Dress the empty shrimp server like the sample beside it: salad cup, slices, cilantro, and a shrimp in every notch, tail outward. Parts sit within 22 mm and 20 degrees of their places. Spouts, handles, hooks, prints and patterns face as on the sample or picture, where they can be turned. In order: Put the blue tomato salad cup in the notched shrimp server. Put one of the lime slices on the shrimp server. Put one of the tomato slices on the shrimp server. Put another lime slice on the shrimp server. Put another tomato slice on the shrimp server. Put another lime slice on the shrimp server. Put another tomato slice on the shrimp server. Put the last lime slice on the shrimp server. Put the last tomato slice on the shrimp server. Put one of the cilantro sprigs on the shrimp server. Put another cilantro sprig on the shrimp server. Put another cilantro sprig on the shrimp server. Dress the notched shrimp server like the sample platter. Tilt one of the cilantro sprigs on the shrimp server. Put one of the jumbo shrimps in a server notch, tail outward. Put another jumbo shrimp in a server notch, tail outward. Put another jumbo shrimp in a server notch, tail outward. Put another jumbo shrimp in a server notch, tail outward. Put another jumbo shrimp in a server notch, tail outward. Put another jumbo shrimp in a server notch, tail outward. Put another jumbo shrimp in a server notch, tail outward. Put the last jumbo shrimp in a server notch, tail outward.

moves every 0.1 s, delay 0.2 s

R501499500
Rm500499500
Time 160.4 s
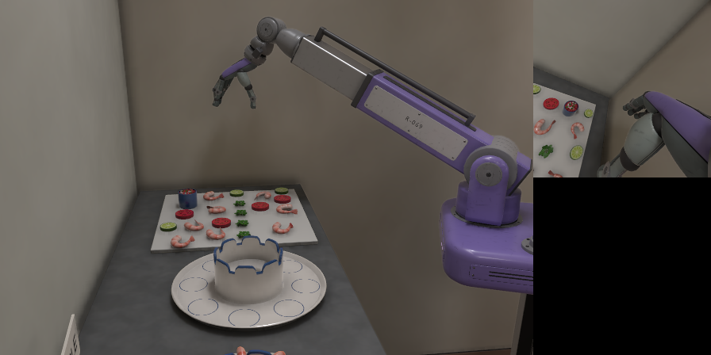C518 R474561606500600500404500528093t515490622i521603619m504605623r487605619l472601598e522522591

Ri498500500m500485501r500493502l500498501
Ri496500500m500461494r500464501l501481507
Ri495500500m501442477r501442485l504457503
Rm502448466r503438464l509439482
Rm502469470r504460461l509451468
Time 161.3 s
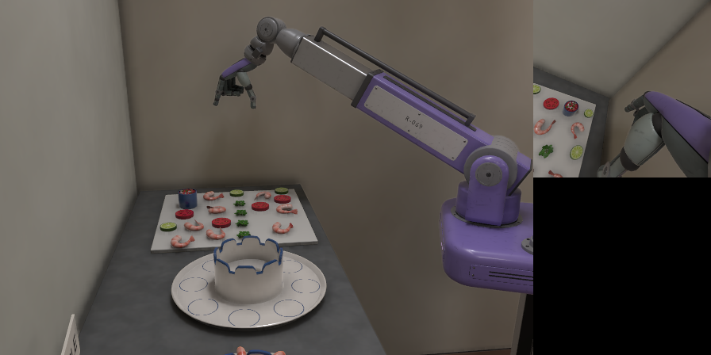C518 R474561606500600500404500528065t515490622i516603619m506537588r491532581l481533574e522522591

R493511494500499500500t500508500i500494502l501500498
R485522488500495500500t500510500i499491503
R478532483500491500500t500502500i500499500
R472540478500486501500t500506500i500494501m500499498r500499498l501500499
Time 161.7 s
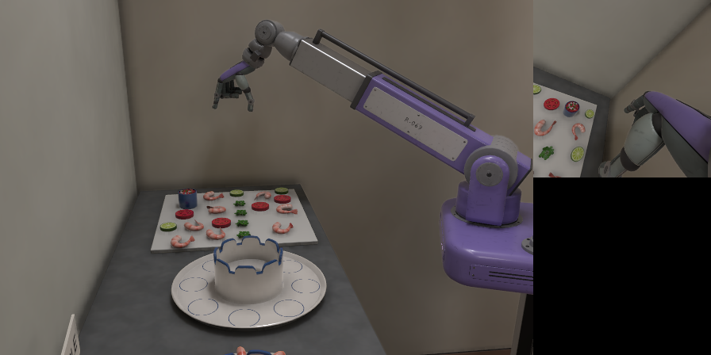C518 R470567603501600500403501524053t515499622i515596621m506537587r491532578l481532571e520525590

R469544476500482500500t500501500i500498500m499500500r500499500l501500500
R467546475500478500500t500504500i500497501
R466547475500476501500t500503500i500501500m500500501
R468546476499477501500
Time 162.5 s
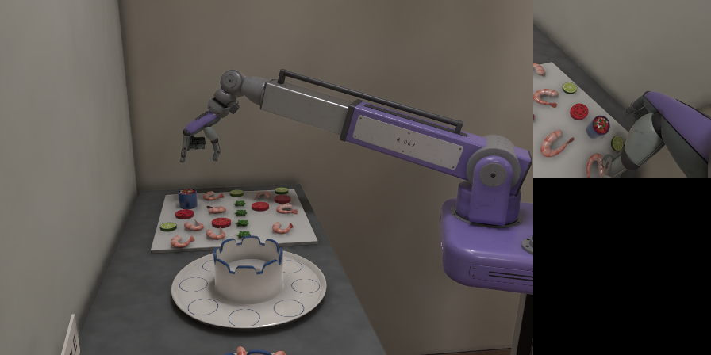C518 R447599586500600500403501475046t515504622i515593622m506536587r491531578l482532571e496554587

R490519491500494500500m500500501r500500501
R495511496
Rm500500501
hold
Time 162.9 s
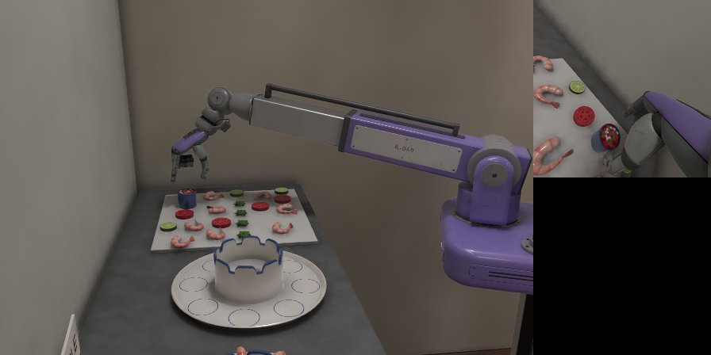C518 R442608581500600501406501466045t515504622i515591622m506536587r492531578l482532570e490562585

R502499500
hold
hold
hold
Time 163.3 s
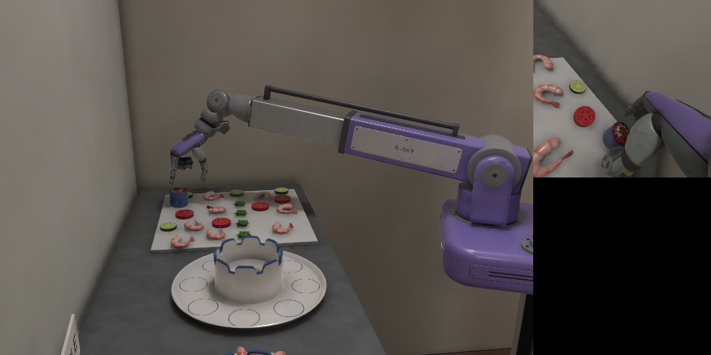C518 R442609581500600500406500466046t515503622i515591622m506536587r492531579l482532570e490562585

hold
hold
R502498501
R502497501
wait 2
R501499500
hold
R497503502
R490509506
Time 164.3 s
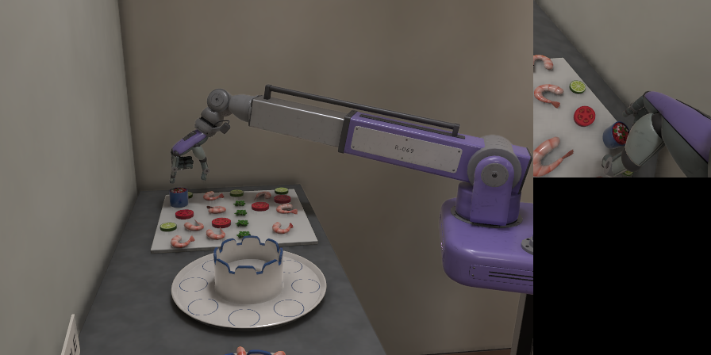C518 R442608581500600500406500466046t515503622i515591622m506536587r492531579l482532570e490562585

R486517508
R487522508
R492522506
R497519503
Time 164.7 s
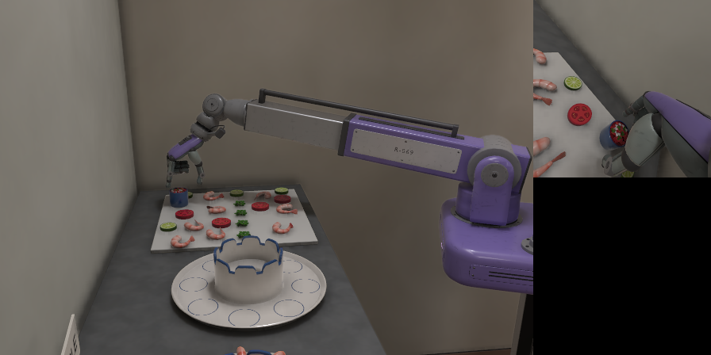C518 R437614584500600500406501466046t515503622i515591622m506536587r492531579l482532570e486567588

R500511501500499501500
hold
R501500500
R501499500
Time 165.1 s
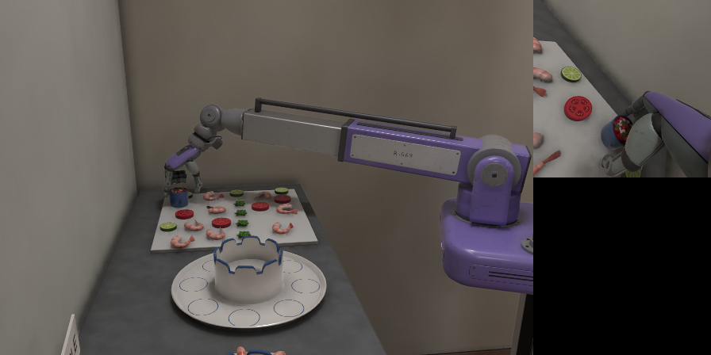C518 R436620584500600500406500465046t515503622i515591622m506536587r492531579l482532570e485572589

hold
Rt500502500i500498500
Rt500505500i500495501
Rt500505500i500497501
hold
Rt500502500i500496501
hold
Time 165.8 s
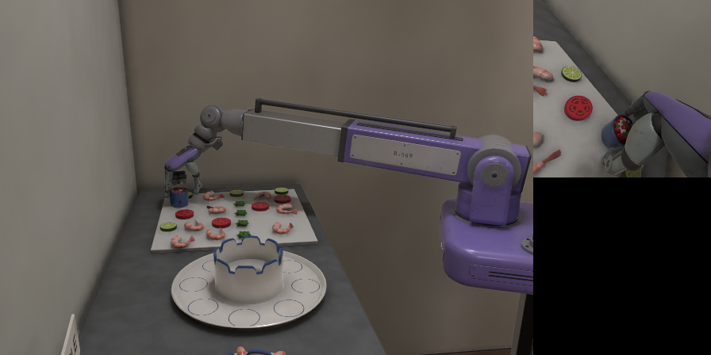C518 R436620584500600500406500465040t515507622i516588622m506536587r492531579l482532570e485572589

Rt500501500i500496501
Rt500502500i500495500
Ri499496500
Rt500502500i499496500
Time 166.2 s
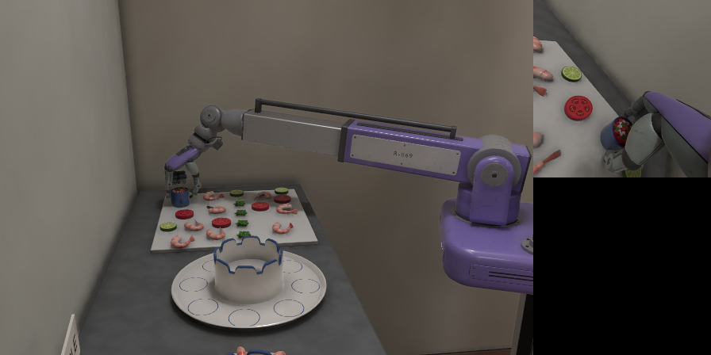C518 R436620584500600500406500465036t515509622i516583623m506536587r492531579l482532570e485572589

Rt500503500i500495500
Rt500503500i500495500
Rt500504500
Rt500504500i500495500
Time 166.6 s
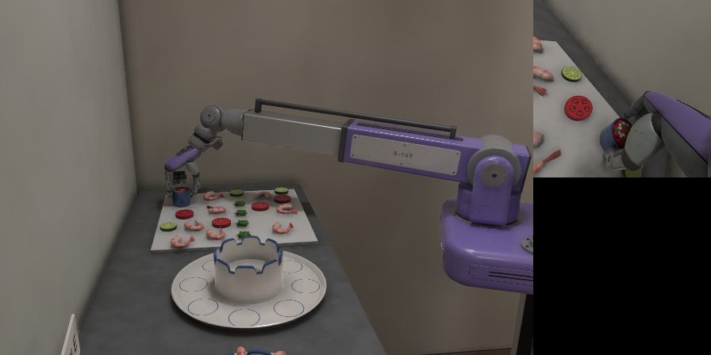C518 R436620584500600500406500465030t515512622i515578623m506536587r492531579l482532570e485572589

Rt500502500i500497500r500500499
Rt500506499i500492500m500499497r500499497l501500498
Rt501507499m500498496r500499496l502499496
Rt501510498i501489499m500498496r500499496
Rt501512499i501488499m500498496r500499496l502499496
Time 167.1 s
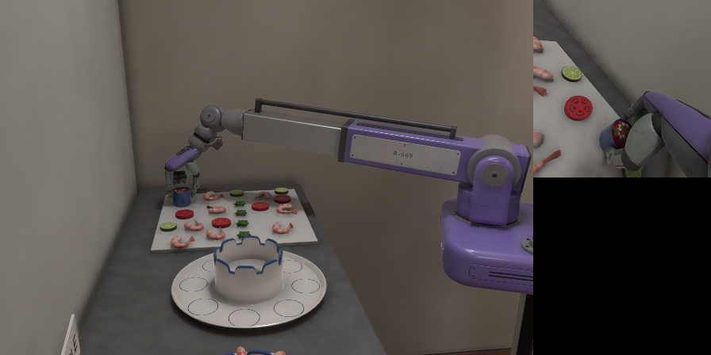C518 R436620584500600500406500465027t515513622i515576623m506535585r492530577l482531568e485572589

Ri501489499m500498496r500499496l501499496
Rm500499496r500499496
Rt500511498i501490499m500499497l501500498
R501498500t500505500i500495500m500500499r500500499
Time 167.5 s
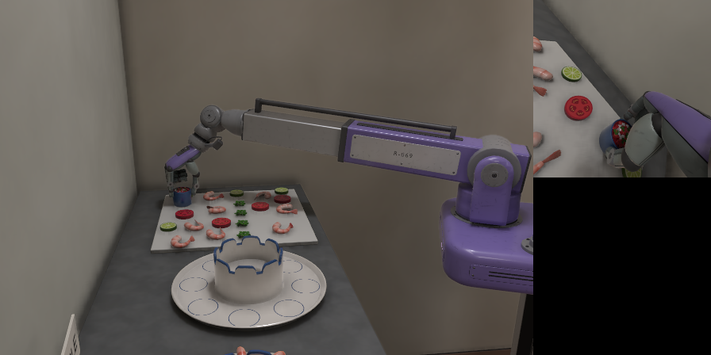C518 R436620584500600500406500465025t515514622i515575623m506533579r492529572l483530563e485572589

R501497500t500499500i500501500m500500502r500501502l500500502
R501496500l500500502
R501495500t500499500
R501491500t500499500i500501500
R501487501t500498500
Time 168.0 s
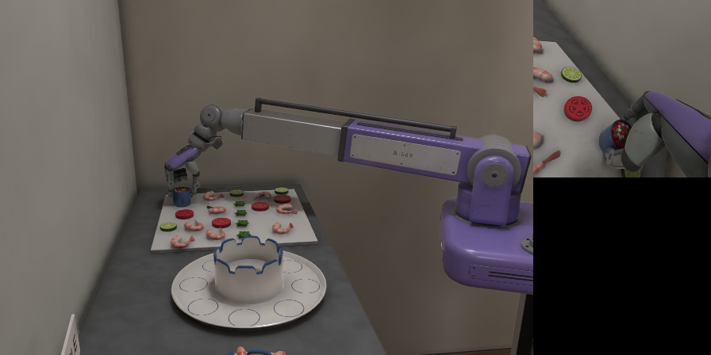C518 R436619584500600500406500465028t515512623i515577623m506533581r492530574l483530564e485571588

R501484501t500495500i500505500m500501501l500500501
R501484501t500493499i500510499m500501503r500500502l500501502
R501487500t500491500i500512499m500501503r499501503l500500503
Rt500491500i500511499m500501503
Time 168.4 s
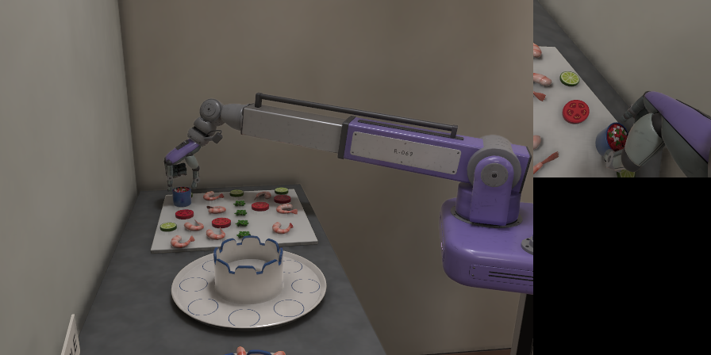C518 R436614585500600500406500465035t515507622i515581623m507534582r492530574l483530565e485567589

Rt500495500m500501503r500501502l500501503
Rt500499500m500502503
hold
Rt500502500l499501502
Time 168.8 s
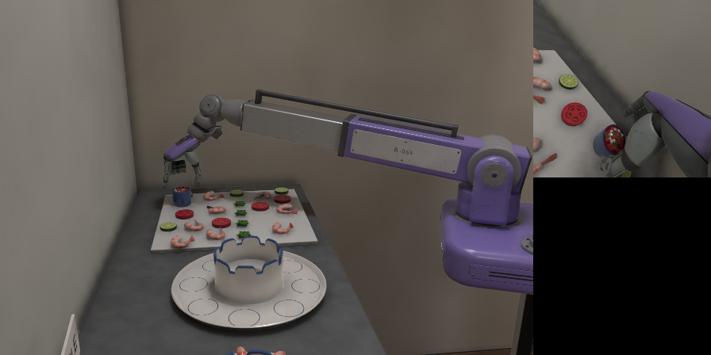C518 R436613584500600500406500465049t515500622i515592622m507536586r492531578l483531568e485565589

Rt500503500
hold
Rl500501501
R502501501
R504509503
R505516505499501500500
R504518505
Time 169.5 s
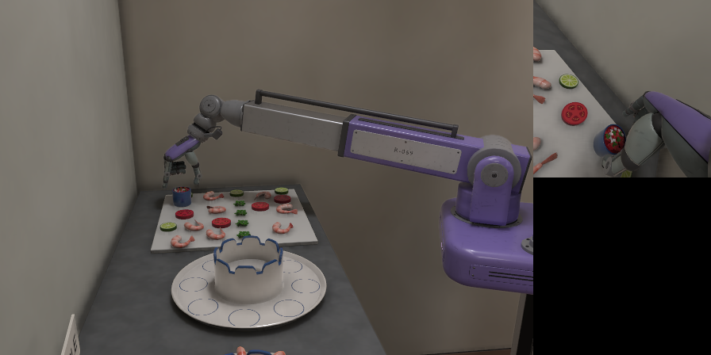C518 R437615585500600500406500465046t515503622i515592622m506536587r492531578l482532570e485567589

R502515503
R501509501
hold
hold
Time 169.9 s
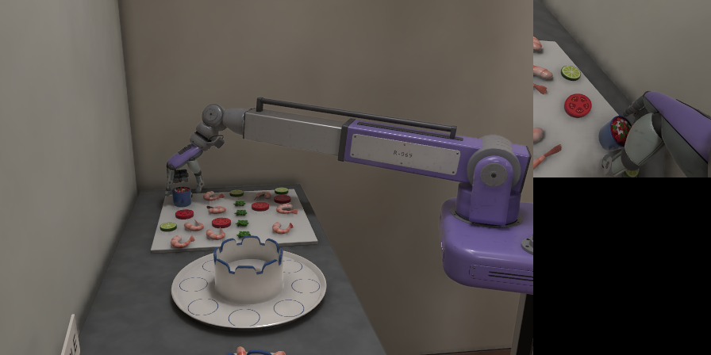C518 R437620586500600499406500466046t515503622i515592622m506536587r492531578l482532570e486572590

Rt500499500
Rt500503500i500496501
Rt500504500i500495501
Ri500495501
Rt500503500i500495501
Ri500495501
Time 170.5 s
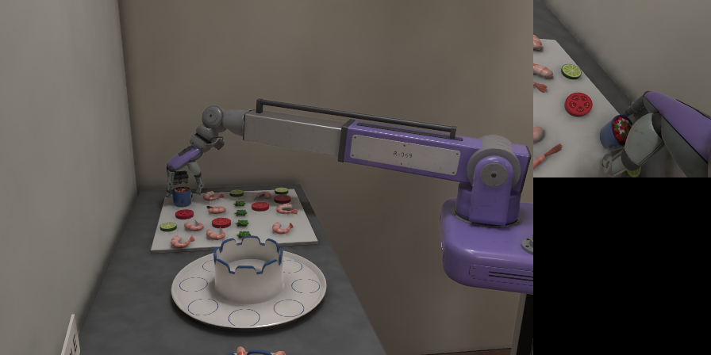C518 R437621586500600500406500466042t515505622i515588622m506536587r492531578l482532570e486572590

Rt500502500i500494501
Rt500502500i500495500
Rt500502500
Rt500503500i500498500
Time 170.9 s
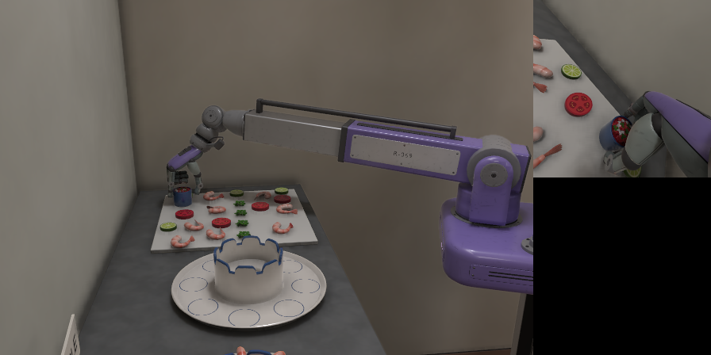C518 R437621586500600500406500466036t515508622i515582623m507536587r492531578l482532570e486572590

Rt500503500i500495500
Rt500504500i500494500
Rt500504500i500496500
Rt500501500i500499500
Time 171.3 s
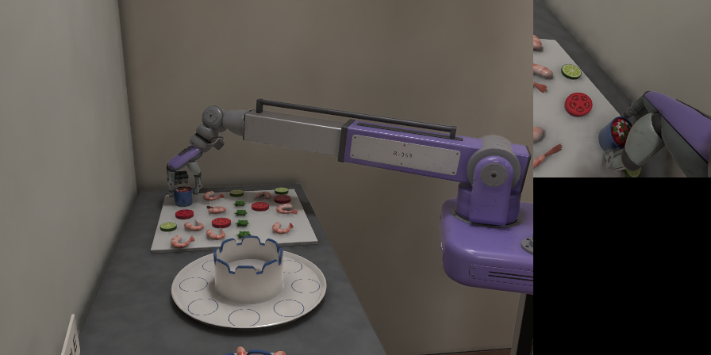C518 R437621586500600500406500466031t515511622i515578623m507536587r492531578l482532570e486572590

Rt500506499i500495500m500499498r500500498l501500499
Rt500507499i500492500m500498496r500499496l501499496
Rt501508499i501491500m500498496
Rt501511499i501488499m500498496r500499496l501499496
Ri501489499m500498496r500499496l501500496
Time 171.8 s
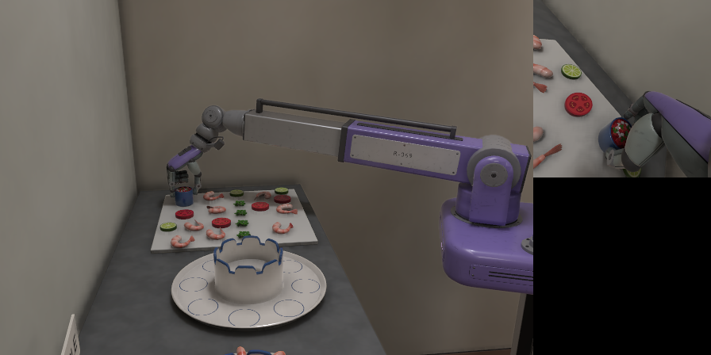C518 R437620586500600500406500466028t515513622i515576623m507534584r492531575l482532567e486572590

Rm500498496r500499496l501500496
Rm500499496r500499496l501500496
Rm500499496r500499496l501500496
R502496499m500499496r500499496
R503488497500499500500
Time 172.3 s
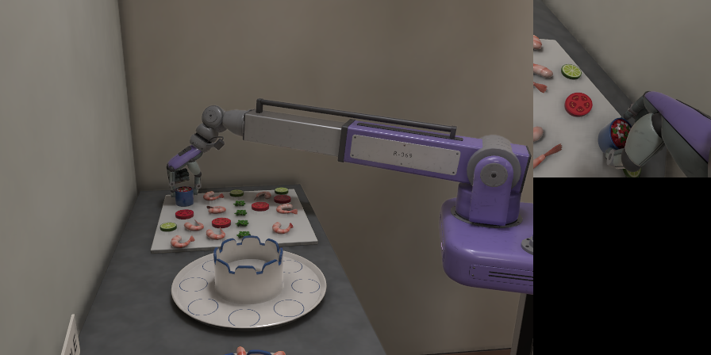C518 R437620586500600500406500466026t515513622i515575623m507532578r492529570l483531561e486572590

R506479491500498500500m500500497r500500497
R512473476500496500500
R518472461500494500500
R524474450500491500500
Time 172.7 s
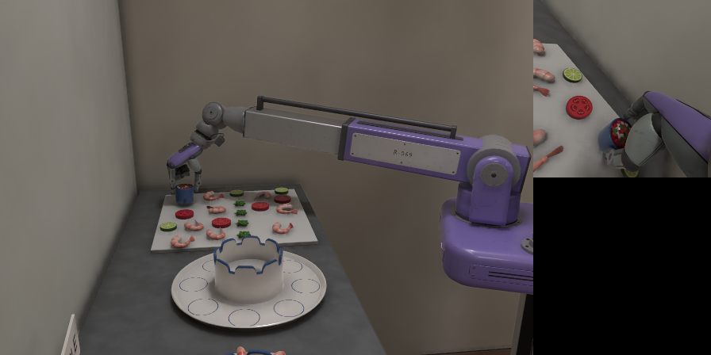C518 R438616584500600500407500464026t515512623i515575623m507532574r492529567l483531559e487567587

R526477445500490500500
R527479442500488500500
R528480440500487500500
R528481440499486500500
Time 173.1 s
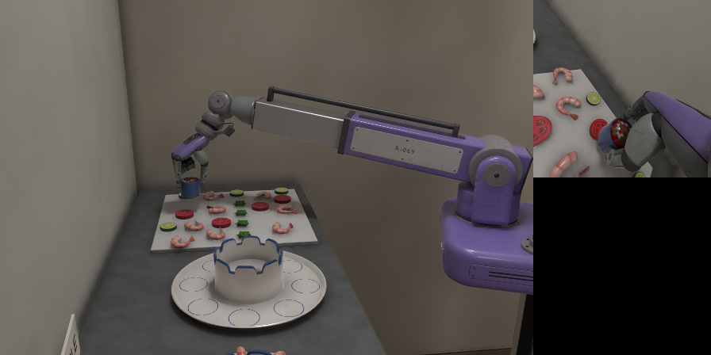C518 R448605561500600500412500452026t515512623i515575623m507532574r492529567l483531559e495559571

R528481441499485500500
R527481441499485500500
R527481442499485499500
R527481442499485499500
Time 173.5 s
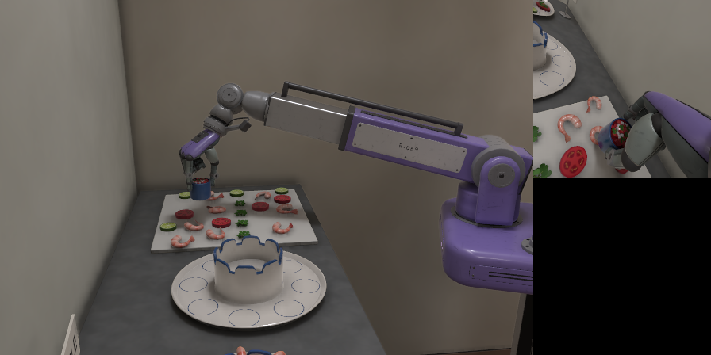C518 R458599541500600500422500438026t515512623i515575623m507532574r492529567l483531559e503554554

R528481441499484500500
R528480441499484500500
R528480440499485500500
R527480441500486500500
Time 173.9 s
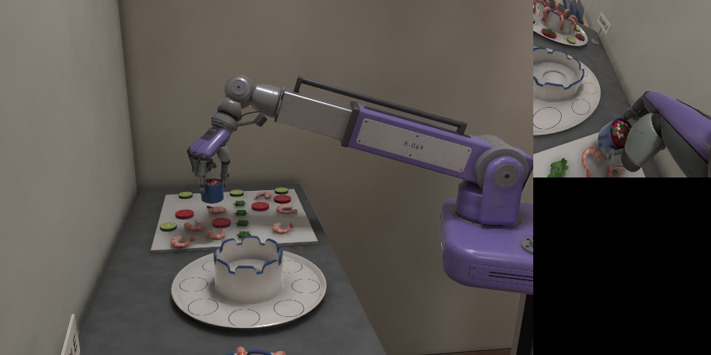C518 R468592518500600500436500423026t515512623i515575623m507532574r492529567l483531559e509548538

R527481442500487500500
R527482444499488499500
R526483446499489499500
R522485453499492499500
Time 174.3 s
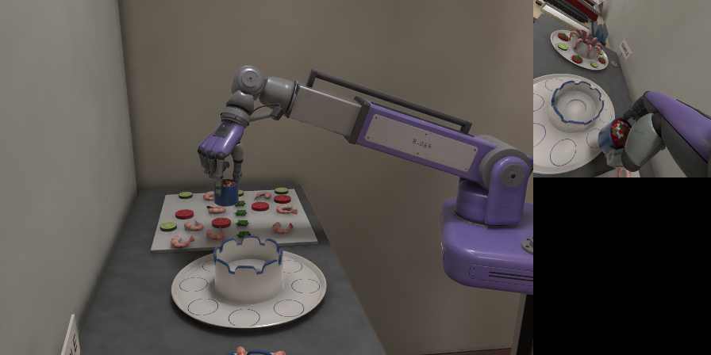C518 R479585494499600501451500413026t515512623i515575623m507532574r492529567l483531559e514542520

R518487460499494500500
R514491471499496500500
R510494479499497500500
R506497490
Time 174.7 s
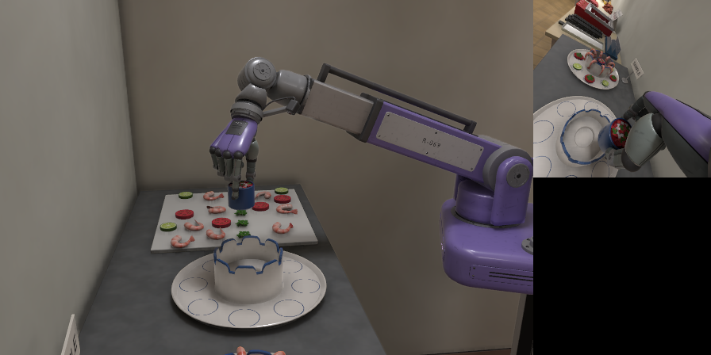C518 R487580476500600500461500408026t515512623i515575623m507532574r492529567l483531559e518539508

hold
hold
hold
hold
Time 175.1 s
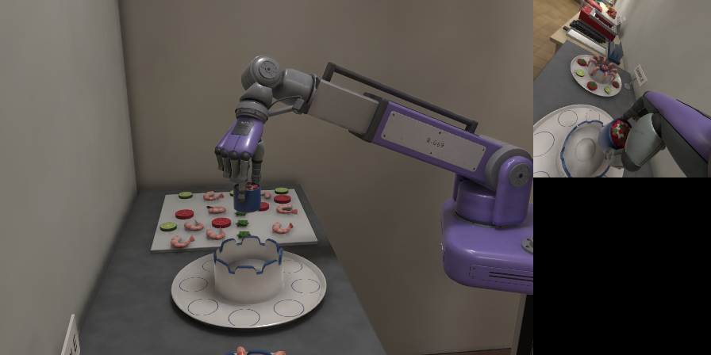C518 R489579472500600500462500407026t515512623i515575623m507532574r492529567l483531559e519538506

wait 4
R500508501
R500518501
R500529500
R501535500
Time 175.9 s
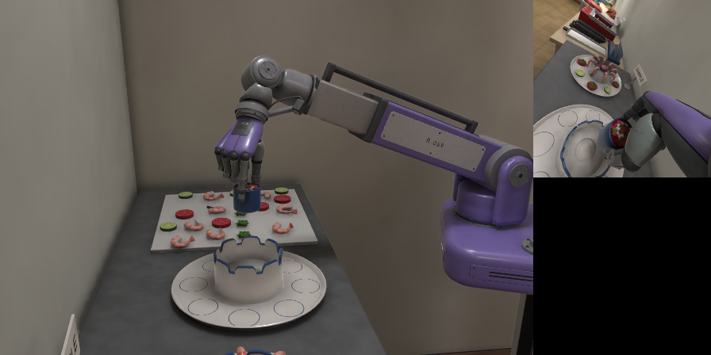C518 R489581473500600500462500407026t515512623i515575623m507532574r492529567l483531559e519541506

R501540500
R501542500
R501541500
R501538501
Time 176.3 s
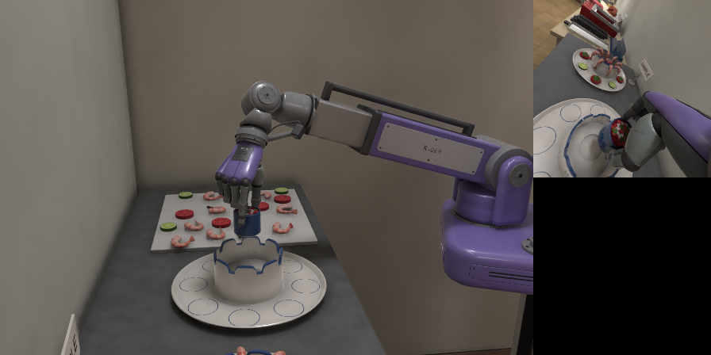C518 R489598472500600500462500407026t515512623i515575623m507532574r492529567l483531559e519555506

R501533501
R500527501
R501520500
R501513500
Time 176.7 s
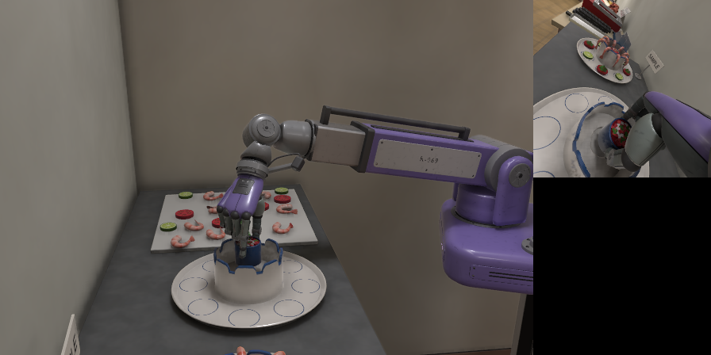C518 R488611472500600500462500407026t515512623i515575623m507532574r492529567l483531559e520566506

R501507501
hold
hold
Rt500508499i500493500m500501499
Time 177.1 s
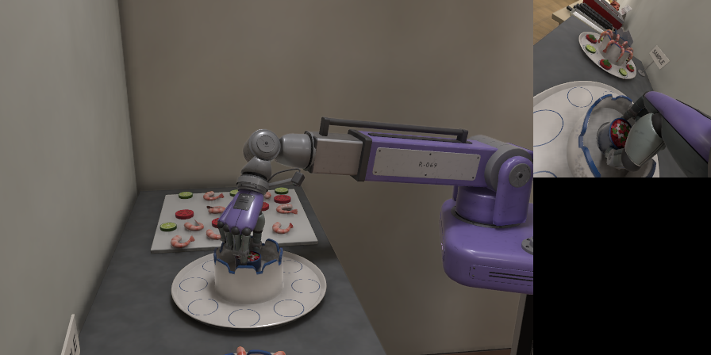C518 R488616472500600500462500407026t515513622i515575623m507532574r492529567l483531559e520569506

Rt500503500i500498500m500500499r500500499
Rt500499500i501500500m500500501r500500499
Ri500499500m500500501r499500500
Rt500499500i500500499r499500500
Rt500499500i500501500r500500499
Rt500497500i500503500r501500500
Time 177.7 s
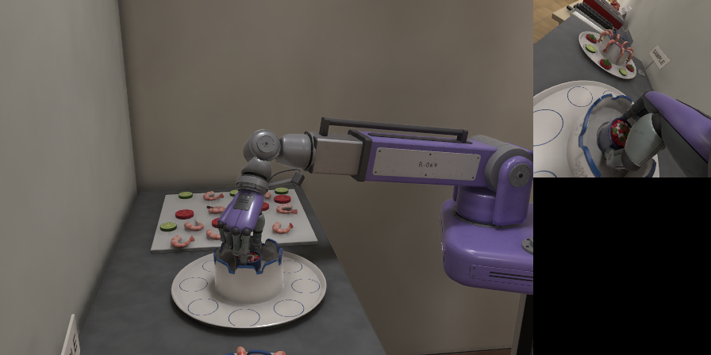C518 R488616472500600500462500407029t515511623i516578623m507532574r492529567l483531559e520569506

Rt500494499i500508499m500501503r500501503l500500502
Rt500493499i500513498r499502505l499501505
Rt500496500i500508499m500503509r499501505l499500508
Rt499500500i500503500m500503509r499502505l499501505
Rt500502500m499503508r500501503l500500506
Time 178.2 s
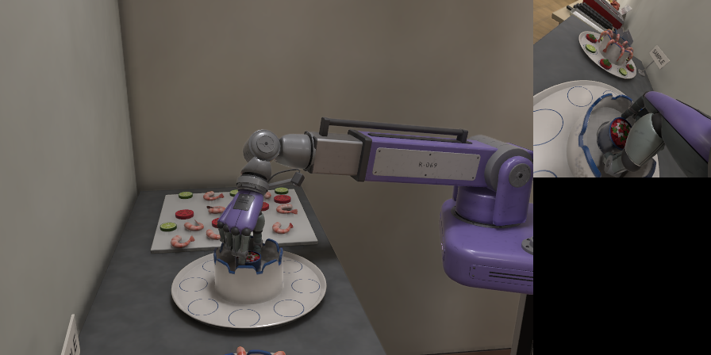C518 R488616472500600500462500407043t515504622i516589622m507534580r492530573l482531564e520569506

Rt500503500m499501505r500501503
Rl500501504
Rr500500502
Rl500501502
R501498500
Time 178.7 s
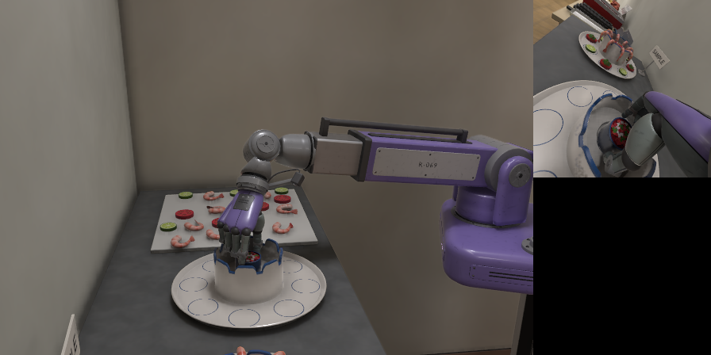C518 R488616472500600500462500407040t515507622i516588622m506536587r492531577l482532570e520569506

R501493500e500494499
R501487501e500488500
R501480501e500481500
R501475501e500476499
R501469501e499471499
